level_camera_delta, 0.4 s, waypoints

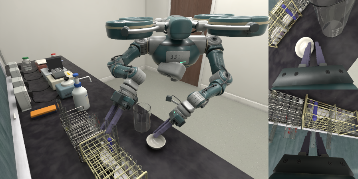R -117 380 430, -51 66 -55, 75 3 -66, 18. L 80 499 520, -72 68 -13, 10 29 95, 14. Camera 530, -2 46 89, 100 4 0

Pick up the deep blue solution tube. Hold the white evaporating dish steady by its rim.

R500500500500500500494 L500500500500500500486
